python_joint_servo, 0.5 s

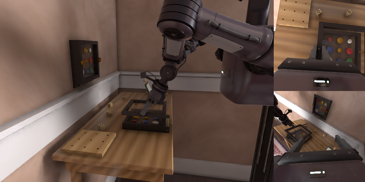R joints 120 137 -73 135 -63 40 -116, 334 -382 350, 80 48 -36, 59 -74 31, 110. L joints 111 17 -111 117 -71 -19 8, 470 25 98, 50 -1 -87, -1 -100 1, 18. Torso joints 608. Base. Camera 368 771 383, 17 -95 -25, -98 -18 0
right.servo_j([2.097, 2.394, -1.269, 2.361, -1.097, 0.707, -2.023])
right.gripper.move(0.110)
left.servo_j([1.939, 0.300, -1.944, 2.041, -1.241, -0.325, 0.146])
left.gripper.move(0.018)
torso.move(0.608)
base.move(0.000, 0.000, 0.000)

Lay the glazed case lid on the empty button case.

right.servo_j([2.098, 2.395, -1.270, 2.362, -1.096, 0.707, -2.024])
left.servo_j([1.906, 0.267, -1.952, 2.009, -1.221, -0.353, 0.148])
left.gripper.move(0.000)
